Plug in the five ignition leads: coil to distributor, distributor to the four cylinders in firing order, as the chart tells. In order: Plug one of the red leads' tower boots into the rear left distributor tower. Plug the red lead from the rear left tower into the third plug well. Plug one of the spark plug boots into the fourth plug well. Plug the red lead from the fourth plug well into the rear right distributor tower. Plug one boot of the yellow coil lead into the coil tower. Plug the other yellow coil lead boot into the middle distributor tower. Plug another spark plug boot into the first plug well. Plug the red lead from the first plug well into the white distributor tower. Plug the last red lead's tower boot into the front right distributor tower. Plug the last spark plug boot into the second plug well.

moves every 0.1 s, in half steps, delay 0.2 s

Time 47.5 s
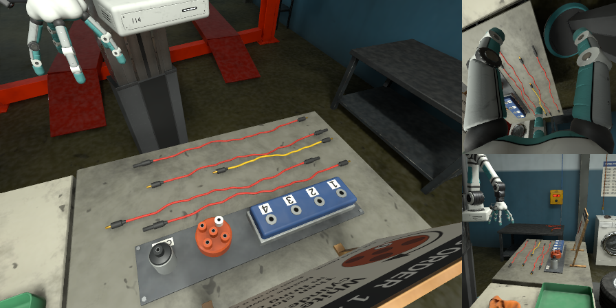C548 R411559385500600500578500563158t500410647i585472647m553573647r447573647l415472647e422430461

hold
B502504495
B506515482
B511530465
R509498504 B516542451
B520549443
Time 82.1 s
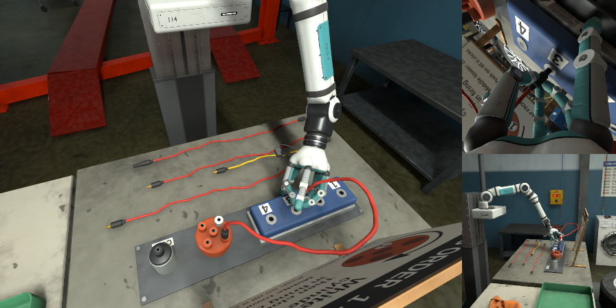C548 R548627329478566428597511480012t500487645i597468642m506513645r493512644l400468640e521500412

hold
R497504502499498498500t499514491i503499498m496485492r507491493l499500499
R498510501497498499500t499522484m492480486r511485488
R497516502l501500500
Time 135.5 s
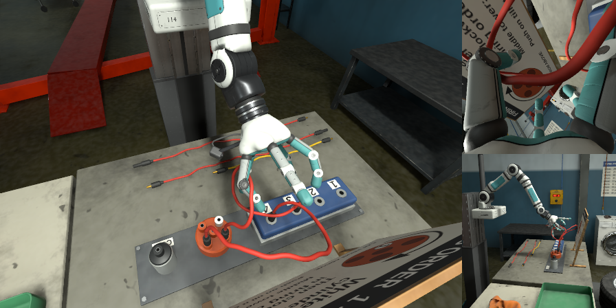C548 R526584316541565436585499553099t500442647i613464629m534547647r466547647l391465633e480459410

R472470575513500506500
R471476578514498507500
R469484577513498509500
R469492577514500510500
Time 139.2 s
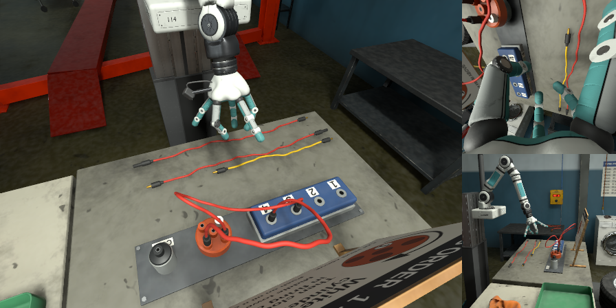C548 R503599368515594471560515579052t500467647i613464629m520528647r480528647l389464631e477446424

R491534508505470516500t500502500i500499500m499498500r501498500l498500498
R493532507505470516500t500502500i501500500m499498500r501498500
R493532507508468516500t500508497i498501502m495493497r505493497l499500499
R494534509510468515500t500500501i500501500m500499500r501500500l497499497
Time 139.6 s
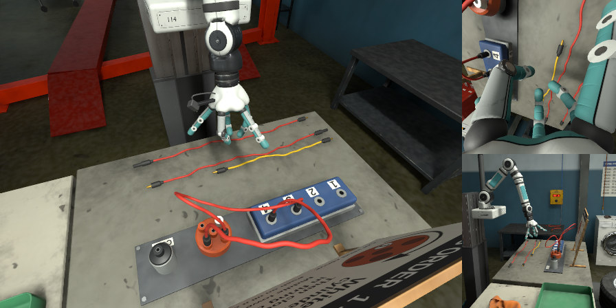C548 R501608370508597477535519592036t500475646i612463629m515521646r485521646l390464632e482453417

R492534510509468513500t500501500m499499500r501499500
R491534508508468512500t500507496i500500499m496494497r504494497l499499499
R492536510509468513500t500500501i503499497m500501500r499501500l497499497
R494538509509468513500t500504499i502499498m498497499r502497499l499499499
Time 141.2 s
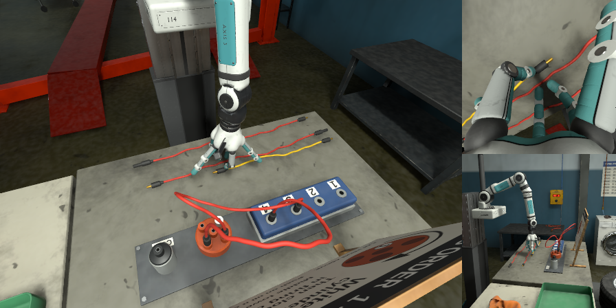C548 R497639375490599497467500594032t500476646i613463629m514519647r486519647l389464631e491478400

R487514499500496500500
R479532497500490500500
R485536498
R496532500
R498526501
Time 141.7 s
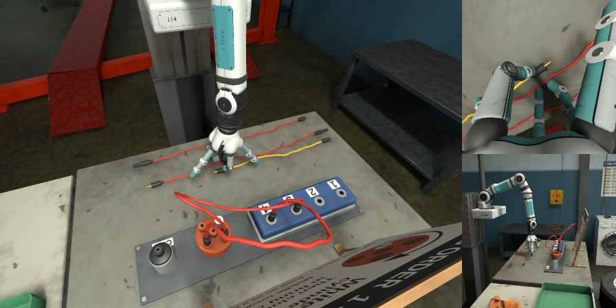C548 R495643374490599496464500593032t500476646i613463629m514519647r486519647l389464631e491482398

R498520501
R498512501
R498506501
hold
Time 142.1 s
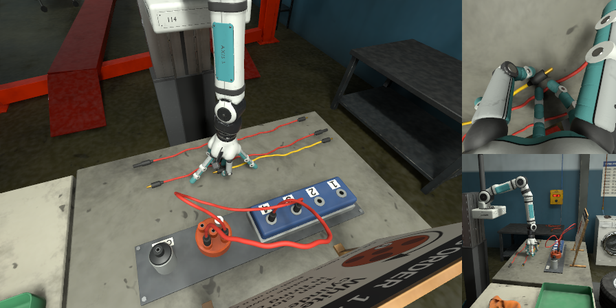C548 R494650374490599496463500593032t500476646i613463629m514519647r486519647l389464631e491488395

R497502499
hold
hold
Rt500503500m498497500r501498501
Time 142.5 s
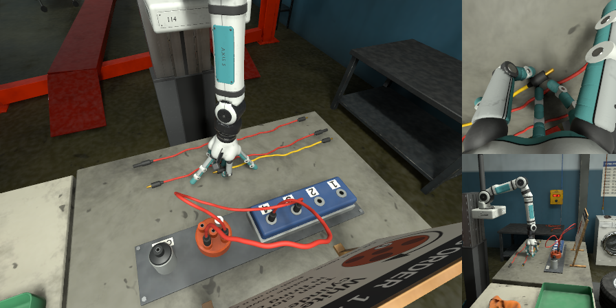C548 R494650374490599496463500593031t500476646i613463629m514519647r486519646l389464631e491488395

Rt500504500m497496500r502497501
Rt500504501m497495500
Rt500504500m497495499r502497500
Rt500505500m496495500r502497501
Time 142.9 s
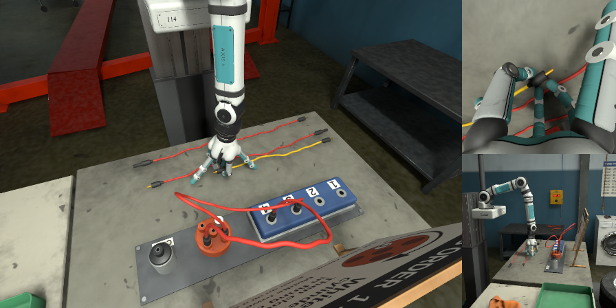C548 R494650374490599497463500593027t500479646i613463629m513517647r488517646l389464631e491488395

Rt500506500r502497501
Rt500500499m500500499r502497501
Rt500509494i499501501m495492494r504494495l499500499
Rt500519488i496502503m489485489r509488490l502501502
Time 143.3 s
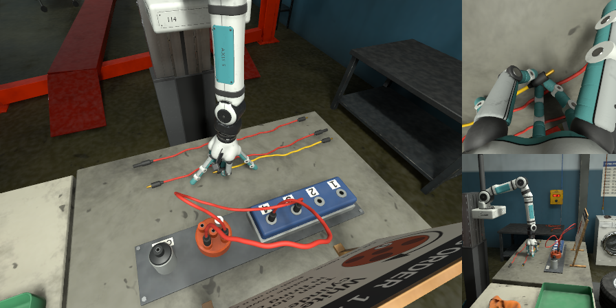C548 R494650374490599496463500593018t500483647i613463629m510514648r490514647l389464631e491488395

Rt500526483i494502506m486481486r512483486l505502504
Rt500524484i494502505m488482487l507502505
Rt500522485i494502505l506502505
Rt500520486i494502505l506502504
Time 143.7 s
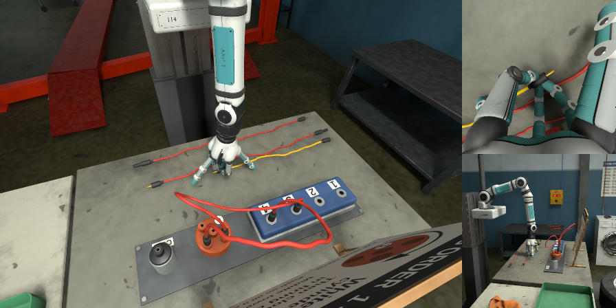C548 R494650374490599496463500593011t500486645i609465633m507511645r492511645l392465634e491488395

Ri494502504l506502504
Ri494502504l506502504
R497486502i495502503l507502504
R497466502i494502504
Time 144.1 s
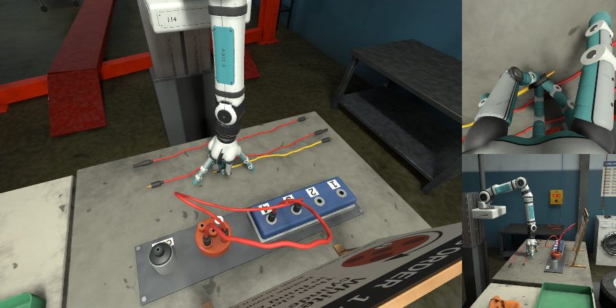C548 R494650374490599496463500593009t500488644i602467638m507510645r492511644l398467638e491488395

R491442496499504498500i494502503l506502503
R477424493494512494500l506502503
R458430486492520491500
R438452480494528490500i497501501r511485488l504501502
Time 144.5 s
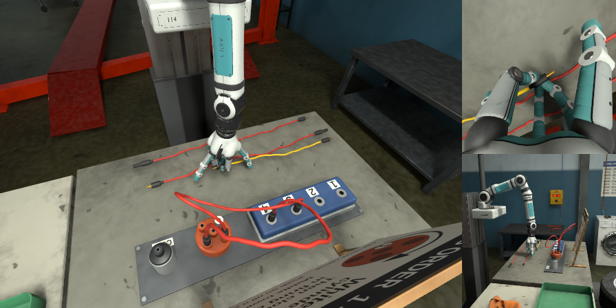C548 R494643374491600496464500593009t500488644i595470643m507510645r492511644l405469642e490482397

R426474474494534490500
R425486472492534491500
R428492472491534489500
R428492472491534489500
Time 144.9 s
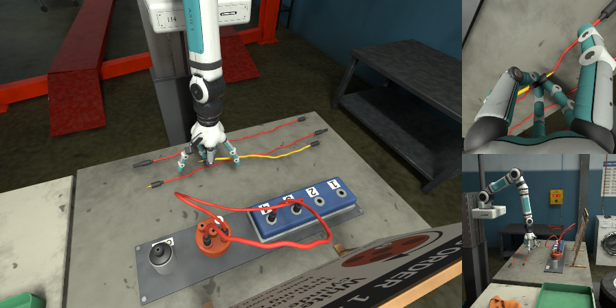C548 R482632369497600492484508598009t500488644i590471644m507510645r493511644l410471645e477471399

R429492474489534490500
R429492474489534490500
R431494473488534489500
R431492473488532489500
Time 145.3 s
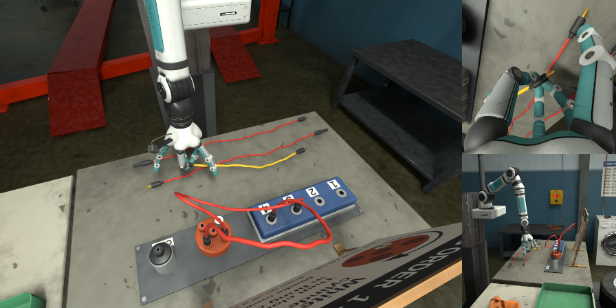C548 R465631362502599484514516598009t500488644i590471645m507510645r493511644l411471645e460470397

R431492473488532489500
R431492473486532490500
R431494473484532489500
R428494472482534487500
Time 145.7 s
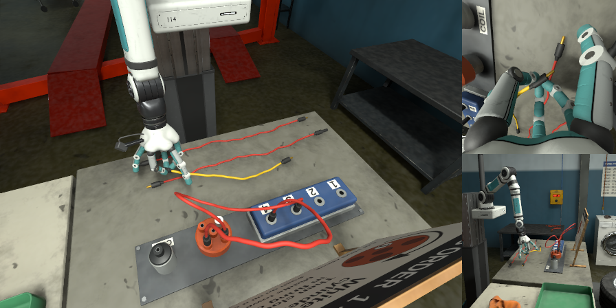C548 R452630356505597475536521591009t500488644i590471645m507510645r493511644l411471645e450471397

R418494472481538486500
R407492467478542483500
R399490460474542481500
R393488452470542479500
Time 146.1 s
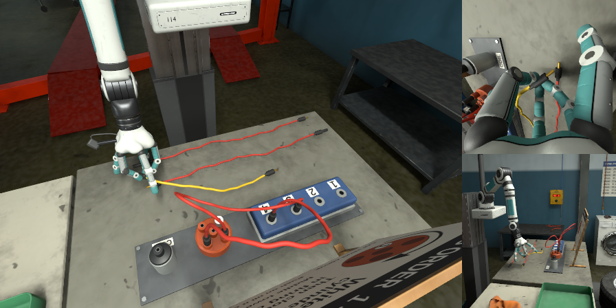C548 R435629350506592462561527575009t500488644i590471645m508510645r493511644l411471645e437472398

R424476444468534476500
R482458431469522474500
R534446424471508473500
R567444426472500471500
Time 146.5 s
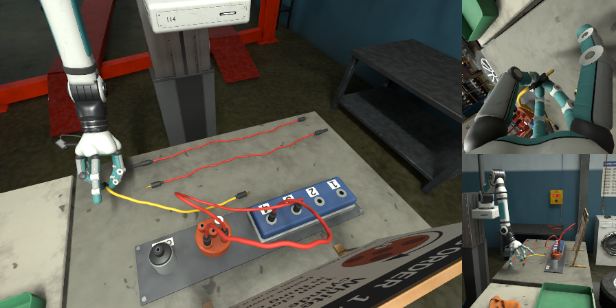C548 R414624336508579439586526545009t500488644i590471645m508510645r494511644l411471645e423477400

R582446431474494471500t500519487m487484486r509483487
R586446433476492470500
R587444432479488471500
R586446431480486472500
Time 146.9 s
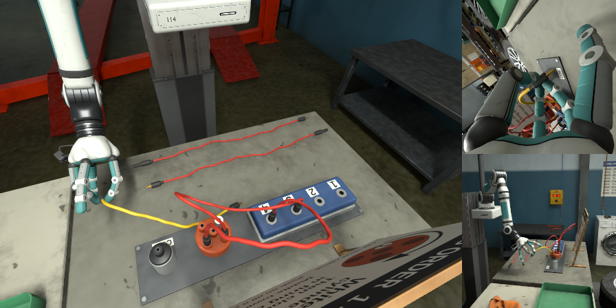C548 R427614321521565427590517540009t500488644i590471645m508510645r494511644l411471645e427477399

R586462433482486476500
R583490437486484478500
R571520448489486483500
R551550468
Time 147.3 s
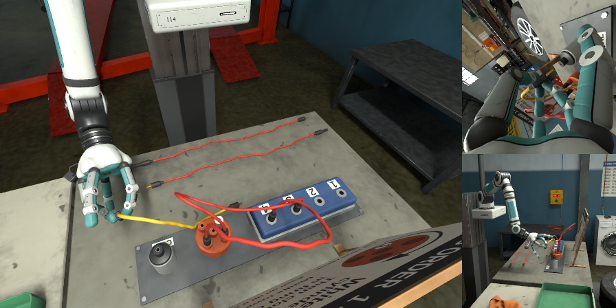C548 R449603304542546422587503548009t500488644i590471645m508510645r494511644l411471645e435483393

R532558484
R520548494
R512530500
hold
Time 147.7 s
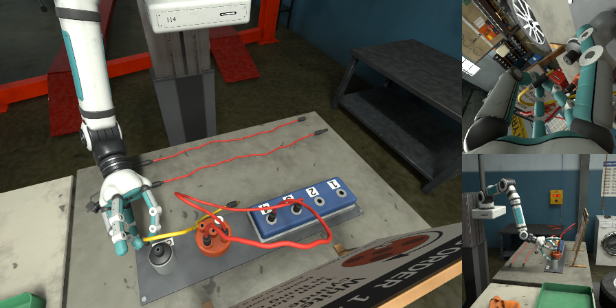C548 R459611297548541422585500552009t500488644i590471645m508510645r494511644l411471645e438494388

R501500502
Rr508483488
hold
hold
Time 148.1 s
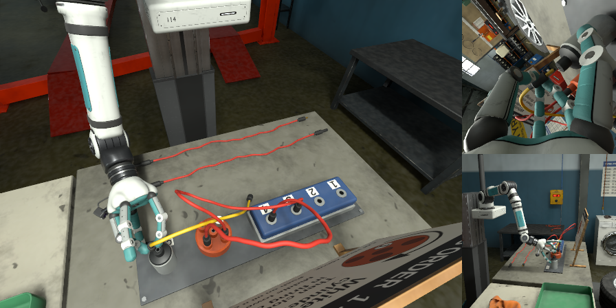C548 R460615296548541422585500552010t500486645i590471645m508510645r494511644l411471645e439497387

R499498503
hold
Rt500523485m489483487r507482488
hold
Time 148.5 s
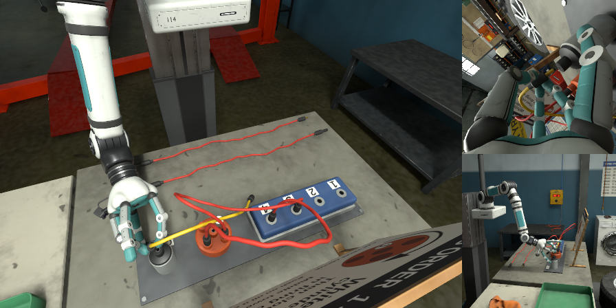C548 R460616296548541422585500552012t500485646i590471645m507511645r494512644l411471645e439497387

R502504503505502497500
R506512506510504494500
R506510506508504495500
Rt500524483m490482487r507481487
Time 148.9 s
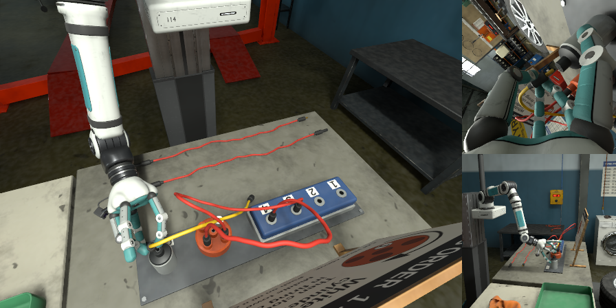C548 R460616296548542423586499552012t500484646i590471645m507511645r493512644l411471645e439497387

hold
hold
hold
Rm491482488r506481488
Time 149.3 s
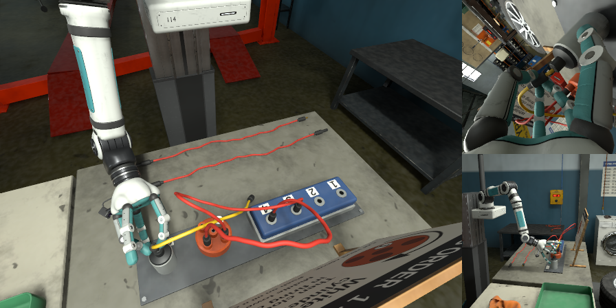C548 R461618297547544423586495550013t500484646i590471645m507511645r493512644l411471645e440498387

R502498503
hold
hold
Rm492481487r505481488
hold
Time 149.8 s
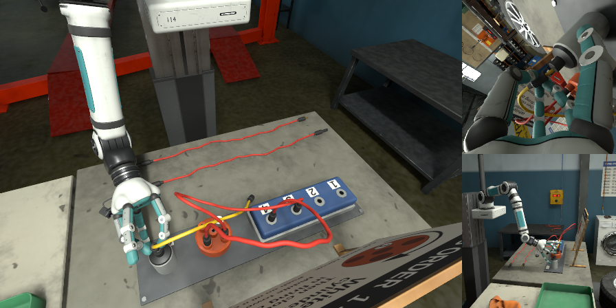C548 R461618297547544423586495550013t500484646i590471645m507511645r493512645l411471645e440498387

R501498502
hold
Rt501522485i499500501m494482489r504482489
R500498500499498506500t501519488m496485491r501484491
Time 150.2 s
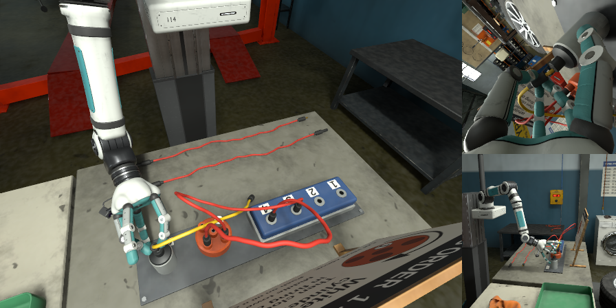C548 R461618297547544423586495550013t500484646i590471645m507511645r493511645l411471645e440498387

R502500499498496508500t501517490m497487493r500486493
R505502497t501516491m498488494r499488494
R505504497t501514492m499489495r498489495
R502504499m500490496r498490496
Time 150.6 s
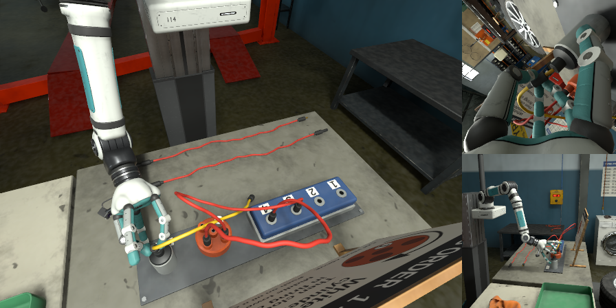C548 R462618296547544424586498552013t500483646i589471645m508511645r492511645l411471645e440498387

R498502504497500499500t500513492m501491496r498490496
R496504509492500495500t500513493m501491497r498491497
R494506513488500493500m502491497
R494506513485500491500r497491497
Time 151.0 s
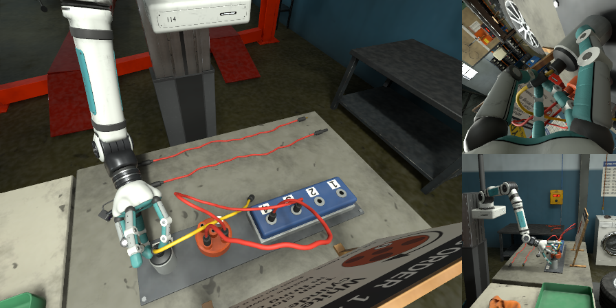C548 R462619296547544423585499552014t500483647i589471645m508511645r491511645l411471645e440499386

R491504513485500491500t500512493
R491506513486500490500m503492497r498492497
R493506512487500491500
hold
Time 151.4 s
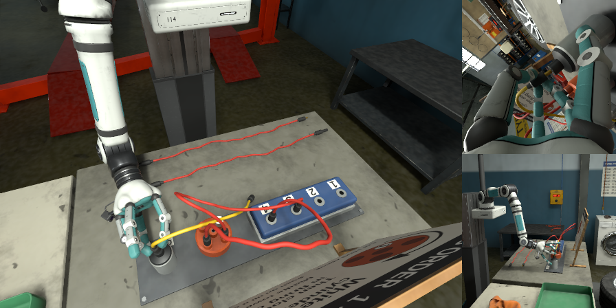C548 R461619298550531419585499552014t500482647i589471645m508511646r490511645l411471645e437506386

hold
R499502506
hold
R499502506500502500500t500516491i501499499m502489495r500491496l499500500
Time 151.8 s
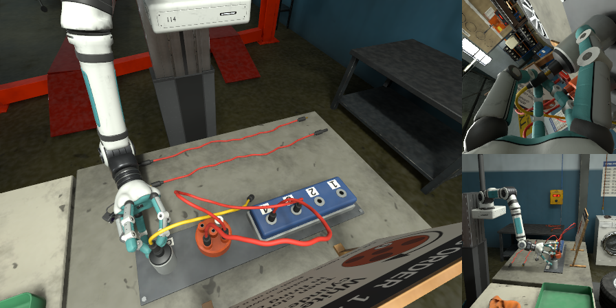C548 R460620298551526418585499552015t500482646i589471645m508512646r490511645l411471645e437508385

R500508507497502502500t500523485i503499498m498482490r504485491l498499499
R501514509493500504500t500527482i502499499m495480488r507482489l499500499
R498520508t500527481i501500500m496480488
R497518507i499501501r506483489l501500500
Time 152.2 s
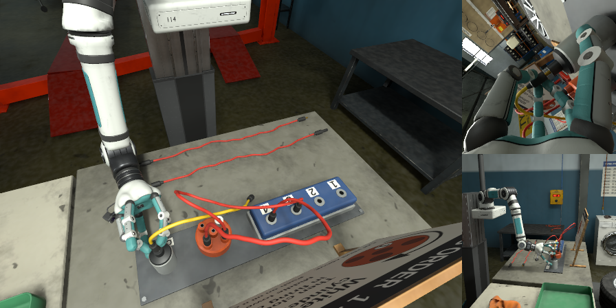C548 R461620299550525417586500552014t500483646i590471645m508511645r491511645l410471645e437509385

R497522507l501500501
R499524506
R500524507t500525483i499500500m489483487r513485488
hold
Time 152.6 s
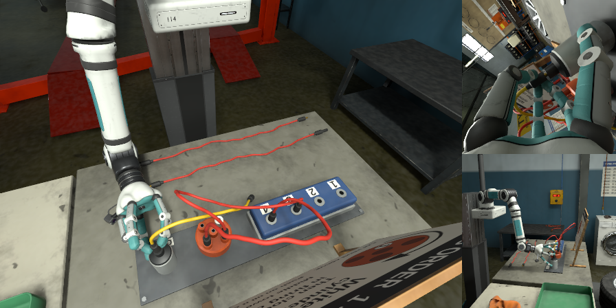C548 R460622299550522417585503552013t500484646i590471645m506511645r490510645l410471645e437513385

hold
hold
hold
R500506504t500513493m495490494r507492495
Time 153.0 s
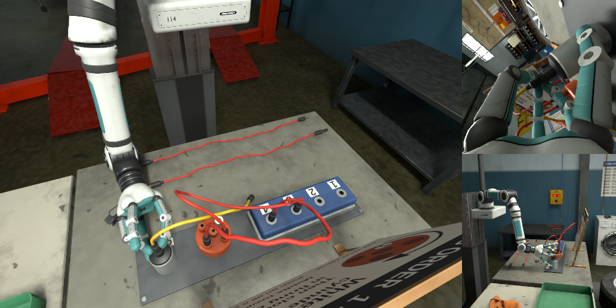C548 R460623299550523416585503552013t500484646i589471645m504512645r490511645l411471645e437513385

R502498503t500501500m500499500r500499500
R502498503503500501500t500499500m500501500r499500500
R501498502
Rt500500499m500500499r499500499
